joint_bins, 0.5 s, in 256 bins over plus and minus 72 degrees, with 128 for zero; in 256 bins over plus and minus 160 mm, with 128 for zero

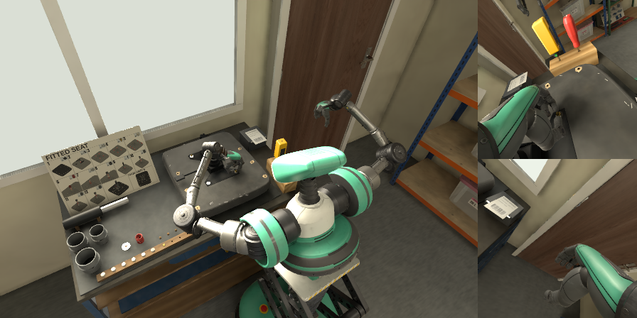R joints 106 87 -52 112 -102 95 -154, 491 -431 1014, -3 -14 -99, 99 -14 -1, 62, tips 15 9 124, 21 85 126, 4 86 125, -12 86 122, -28 87 110. L joints 90 37 -61 92 101 -79 -30, 540 45 850, -12 -2 -99, -12 99 -1, 3, tips 18 -34 106, 18 -61 110, 7 -44 69, -10 -41 62, -22 -40 56. Torso joints 112. Base. Camera -296 558 1914, 60 -38 -71, -52 -85 2

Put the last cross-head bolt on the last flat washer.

128 128 128 128 128 128 128 165 128 128 128 128 128 128 128 128 128 128 128 128 128 128 128 120 161 141 153 133 130 137 22 128 130 128 127 123 127 128 129 130 128 128 130 128 128 129 128 128 128 128
